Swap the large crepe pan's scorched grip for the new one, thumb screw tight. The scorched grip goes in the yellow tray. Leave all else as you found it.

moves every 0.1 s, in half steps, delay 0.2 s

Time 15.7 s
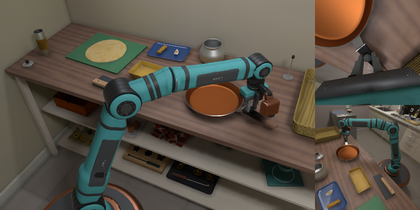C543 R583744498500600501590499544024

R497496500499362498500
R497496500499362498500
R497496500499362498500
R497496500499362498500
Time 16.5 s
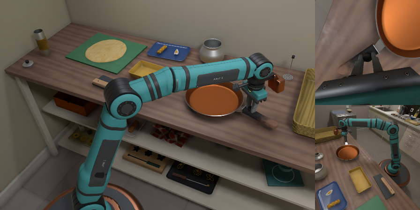C543 R583744498500600501452499588024

R497496500499362498500
R498496501499362498500
R498496501500362497500
R498496501500362497500
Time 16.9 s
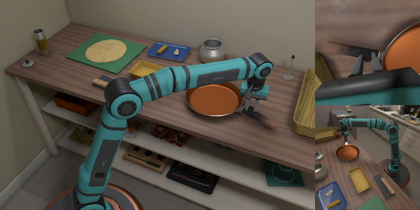C543 R583744498499600500403499525024

R497496500500362497500
R497496500502362499500
R497496500502362499500
R498496501502362499500
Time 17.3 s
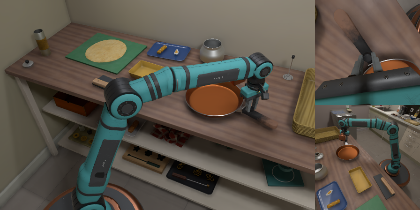C543 R583744498499600500415499448024

R498496501502362499500
R498496501502368499500
R497496500502406499500
R497496500502450499510
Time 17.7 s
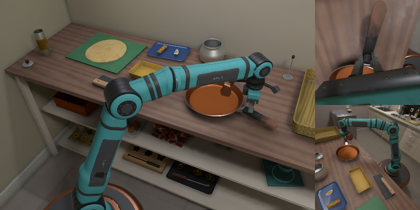C543 R583744498500600499479499402024

hold
hold
hold
R497498502500508500500
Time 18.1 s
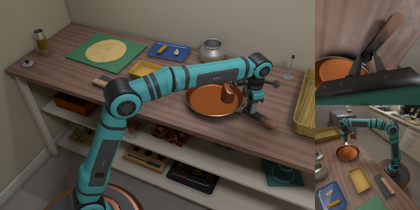C543 R583744498500600500511500401034

R497498502500546500500
R497496502500588500500
R497496500500620500500
R497496500502634499500
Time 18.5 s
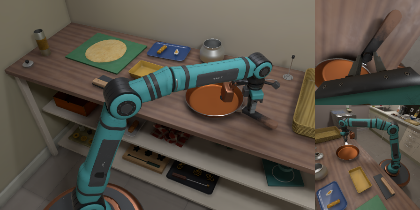C543 R583744498500600500497500400034

R497498500502638499500
R497496500502638499500
R497496500500638500500
R498496501500638500500
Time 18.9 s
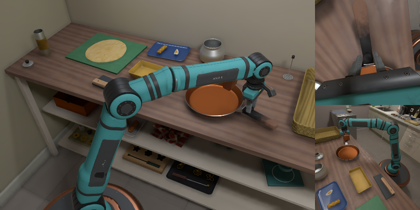C543 R583744498500600500428500430034

R498498501500638500500
R498498501502638499500
R497496500502638499500
R497496500502638499500
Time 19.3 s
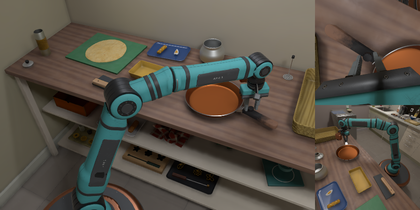C543 R583744498500600500400500504034

R497496500500638500500
R497498500500638500500
R497498500499638498500
R497496500499638498500
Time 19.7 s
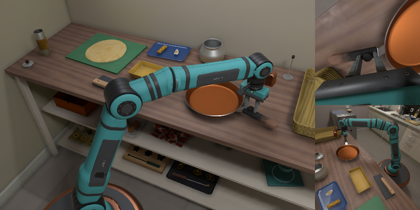C543 R583744498500600501434499575034

R497496500499638498500
R497496500500640500500
R497498500500640500500
R498496501500638500500
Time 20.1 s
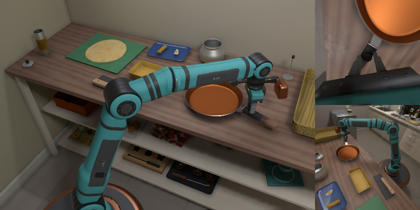C543 R583744498500600500509500600034

R498496501500638500500
R498496501500638500500
R497498500500638500500
R497498500500638500500
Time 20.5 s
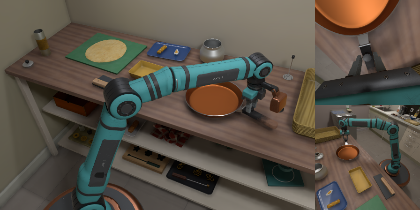C543 R583744498500600500578500562034

R497498500500638500500
R497496500500638500500
R497496500501638502500
R497496500501632502500
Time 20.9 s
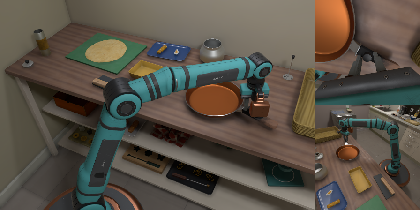C543 R583744498501600500599499486034

R497498500501594502500
R498498501500550500500
hold
R497496502500504500466
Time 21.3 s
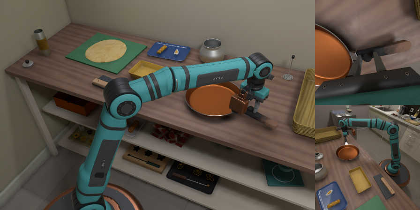C543 R583744498500600500568500427034

R496496501
hold
hold
R497496500
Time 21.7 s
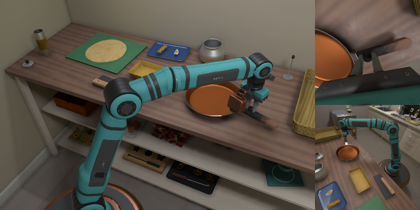C543 R583744498500600500565500424024

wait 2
R497496500500454500500
R497496500500410500500
R497496500500376500500
R497496500500366500500
R497496500500364500500
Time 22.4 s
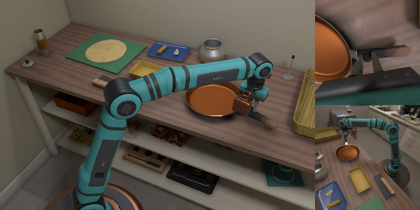C543 R583744498500600500585500448024

R497496500500362500500
R497496500499362498500
R497496500499362498500
R497496500499362498500
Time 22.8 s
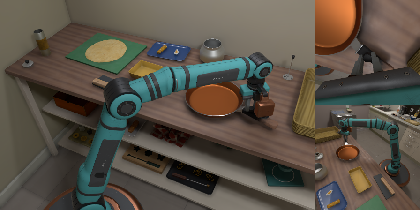C543 R583744498500600500597500524024

R497496500499362498500
R497496500499360498500
R496496498499360498500
R496496498500362500500
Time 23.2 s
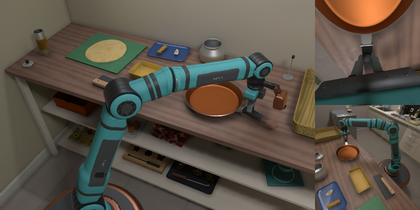C543 R583744498500600500549500587024

R499496498500362500500
R499496498500362500500
R499496498500362500500
R499496498500362500500
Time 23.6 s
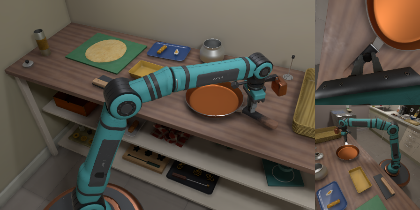C543 R583744498500600500471500596024

R497496500500362500500
R497496500500362500500
R497496500500362500500
R498496501500362500500
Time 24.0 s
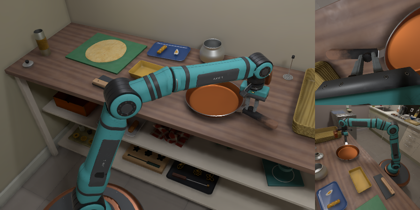C543 R583744497500600500411500545024

R498496501500360500500
R498496501500360500500
R498496501500362500500
R498496501500362500500
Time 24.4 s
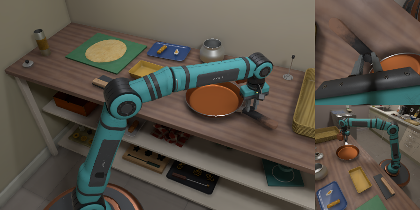C543 R583744497500600500406500466024

R498496501500362500500
R498496501500362500500
R497496500500370500500
R497496500500406500500
